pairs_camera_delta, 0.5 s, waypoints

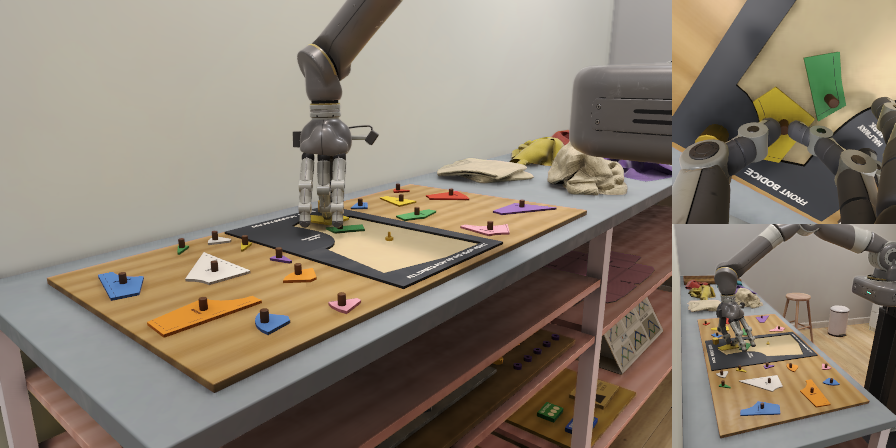R -16 -34 1145, 2 97 22, -12 22 -97, 6, tips 0 -15 176, 30 95 176, 0 14 178, -30 95 177. Base. Camera 315, -3 -96 -26

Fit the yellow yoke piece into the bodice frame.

position x=-1 y=+4 z=+3 grip=-2 thumb thumb_x=+0 thumb_y=-1 thumb_z=+0 index index_x=+0 index_y=+1 index_z=+0 middle middle_x=+0 middle_y=+1 middle_z=+0 ring ring_x=+0 ring_y=+1 ring_z=+0 | base forward=+0 left=+0 turn_left=+0.1
